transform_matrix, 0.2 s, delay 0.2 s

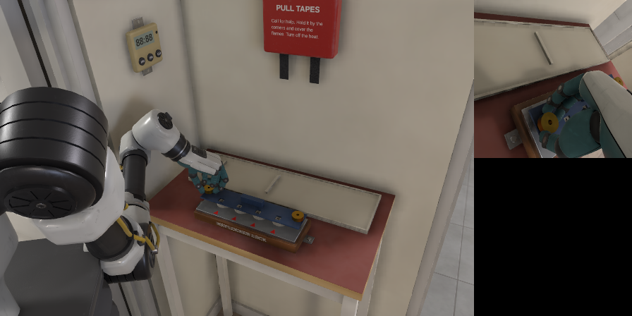R 479 -313 929, 1 1 -100, 3 -100 -1, 19, tips 14 29 124, 24 63 125, 6 62 124, -10 41 57, -22 41 52. Base. Camera -312 -335 1525, 84 -6 -54, -11 -99 -6
matrix: 1.000 0.028 0.007 0.479 0.028 -1.000 0.006 -0.313 0.008 -0.005 -1.000 0.929; gripper: 0.019; thumb: 0.014 0.029 0.124; index: 0.024 0.063 0.125; middle: 0.006 0.062 0.124; ring: -0.010 0.041 0.057; little: -0.022 0.041 0.052
base: 0.000 0.000 0.000

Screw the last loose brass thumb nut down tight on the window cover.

matrix: 0.944 -0.330 -0.004 0.480 -0.331 -0.944 -0.002 -0.315 -0.003 0.003 -1.000 0.929; gripper: 0.004; thumb: 0.017 0.046 0.119; index: 0.023 0.055 0.123; middle: 0.006 0.057 0.122; ring: -0.011 0.042 0.056; little: -0.022 0.042 0.051
